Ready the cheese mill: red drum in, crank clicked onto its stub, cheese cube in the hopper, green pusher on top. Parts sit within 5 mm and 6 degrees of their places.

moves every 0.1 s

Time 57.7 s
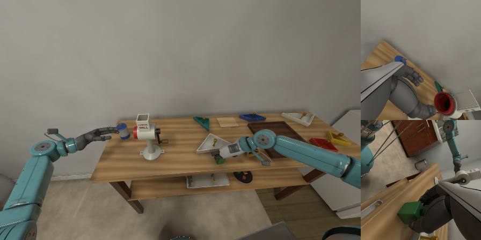C541 R550633333494592538401500483036t515521625i521572626m504572626e621570269 L420602342600500508507462408062t515491624i521415626m504415625e402594249 E486541

Rt501514497i500492498m501497498
Rt501519496i499488497m501494498
R500498500
R500494500t501518495i499487497m500492498
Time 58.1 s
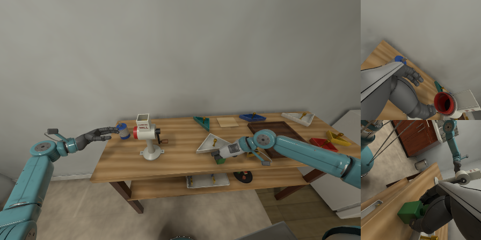C541 R550632333494592538401500483034t515523624i521571625m504572625e621570269 L420602342600500508507462408062t515491624i521415626m504415625e402594249 E486541

R499485501
R497474501
R490462502501500501500
R479453502
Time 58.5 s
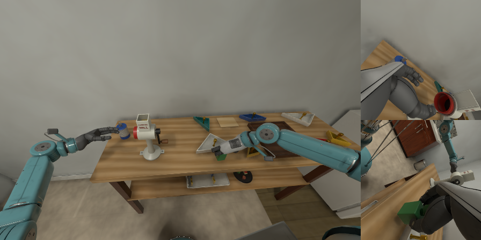C541 R549625333494592538401500483033t515523624i521571625m504571625e623566270 L420602342600500508507462408062t515491624i521415626m504415625e402594249 E486541

R469448504501501502500
R461447505501502502500
R456449506501502502500
R452451506502501502500
